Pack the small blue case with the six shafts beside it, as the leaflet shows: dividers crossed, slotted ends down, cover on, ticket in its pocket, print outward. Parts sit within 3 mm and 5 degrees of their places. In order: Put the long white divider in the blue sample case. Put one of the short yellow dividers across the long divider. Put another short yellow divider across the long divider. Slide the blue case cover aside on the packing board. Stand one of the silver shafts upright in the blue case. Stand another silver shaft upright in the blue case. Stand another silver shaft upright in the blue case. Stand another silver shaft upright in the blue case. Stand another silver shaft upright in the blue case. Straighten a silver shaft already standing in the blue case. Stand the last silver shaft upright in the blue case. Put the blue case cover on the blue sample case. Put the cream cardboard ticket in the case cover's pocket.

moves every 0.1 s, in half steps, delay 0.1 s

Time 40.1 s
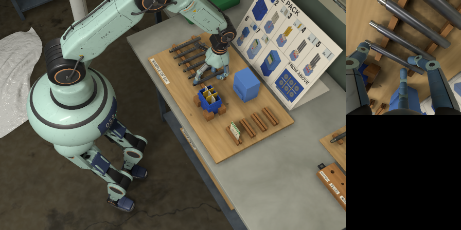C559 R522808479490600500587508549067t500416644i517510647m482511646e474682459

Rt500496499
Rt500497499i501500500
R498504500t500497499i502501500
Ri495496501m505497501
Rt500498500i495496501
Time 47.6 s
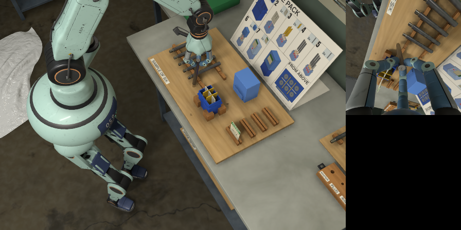C559 R507775471500600500587500549010t500481645i509504645m491504645e446655449

R559394453i485490489
R562412442
R565446425
R558480416
R543498430500502500500
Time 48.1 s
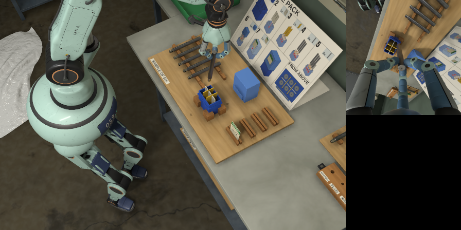C559 R522752457500600500587500549010t500481645i509504645m491504645e444654443

R524502455
R510502479t500513493i486490490m516491490
hold
R502500500498500500500
hold
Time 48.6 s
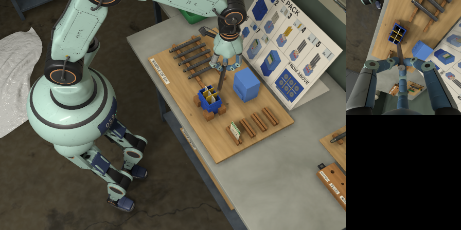C559 R528752446499600501588500548010t500481645i509503645m491504645e449656440

hold
hold
R486498491504500491500i486489490m515491490
R475500479511500485500
R470508476511500485500
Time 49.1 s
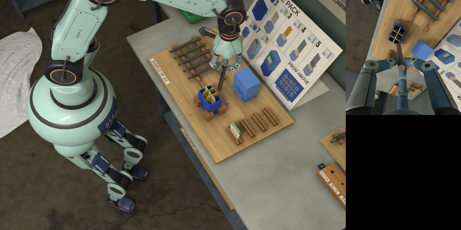C559 R528752445502600501588498548010t500481645i509503645m491503645e447655440

R477520479509500488500
R489532490504500493500
R497540497
R496540501t500514493i487489491m514490490
R492538502
